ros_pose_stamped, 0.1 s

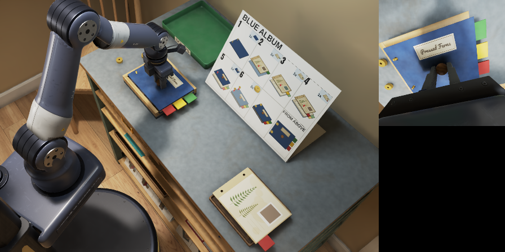R 511 -78 64, 1 -1 -100, -36 -93 0, 27. Base. Camera -197 -645 1196, 45 29 -84, 52 -85 -1
pose: {position: {x: 0.5113, y: -0.0783, z: 0.0636}, orientation: {x: 0.983, y: -0.184, z: 0.005, w: 0.002}}
gripper: {position: 0.0267}
base: {forward: 0.0000, left: 0.0000, turn_left: 0.000}

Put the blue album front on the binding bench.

pose: {position: {x: 0.5122, y: -0.0781, z: 0.0729}, orientation: {x: 0.983, y: -0.184, z: 0.006, w: 0.002}}
gripper: {position: 0.0097}
base: {forward: -0.0001, left: 0.0000, turn_left: 0.000}
